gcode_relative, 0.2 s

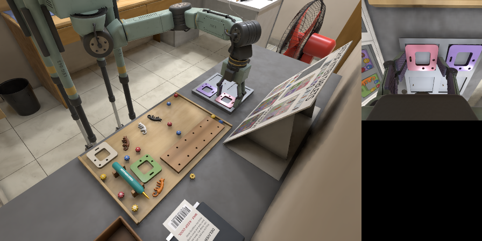R 707 260 32, 0 0 -100, -100 -8 0, 72. Base. Camera 996 -302 520, -48 50 -72, 70 72 3

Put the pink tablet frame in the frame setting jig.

G91 G1 X0.0 Y0.0 Z0.0 A0.0 B0.0 C0.0 S86.2
